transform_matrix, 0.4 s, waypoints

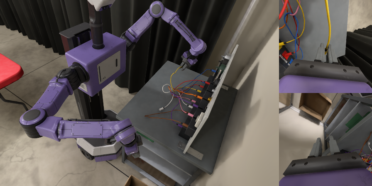R 543 -297 932, 20 21 -96, -72 70 0, 27. L 455 395 958, -27 5 -96, -91 32 28, 12. Base. Camera 700 -607 1674, -34 61 -72, 82 56 8
right matrix: -0.666 -0.717 0.205 0.543 -0.685 0.697 0.212 -0.297 -0.294 0.001 -0.956 0.932; gripper: 0.027
left matrix: -0.319 -0.907 -0.274 0.455 -0.947 0.317 0.052 0.395 0.039 0.276 -0.960 0.958; gripper: 0.012
base: 0.000 0.000 0.000

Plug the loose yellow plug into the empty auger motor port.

right matrix: -0.663 -0.721 0.202 0.543 -0.688 0.693 0.215 -0.297 -0.295 0.004 -0.956 0.932
left matrix: -0.962 -0.274 0.001 0.523 -0.272 0.954 0.123 0.509 -0.034 0.118 -0.992 0.972; gripper: 0.000
